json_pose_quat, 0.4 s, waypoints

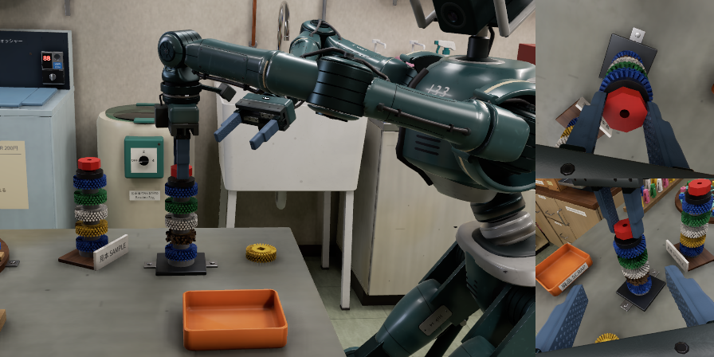R 468 -45 218, 63 65 -42, 72 -70 0, 77. L 575 54 187, -1 -3 -100, -10 99 -3, 37. Base. Camera 591 1238 520, -14 -95 -28, -99 13 4
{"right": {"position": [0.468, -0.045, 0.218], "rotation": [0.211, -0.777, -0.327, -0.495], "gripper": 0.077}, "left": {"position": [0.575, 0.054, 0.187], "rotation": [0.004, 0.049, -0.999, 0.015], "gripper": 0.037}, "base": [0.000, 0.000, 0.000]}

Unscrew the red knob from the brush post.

{"left": {"rotation": [0.011, 0.513, -0.858, 0.012], "gripper": 0.000}}
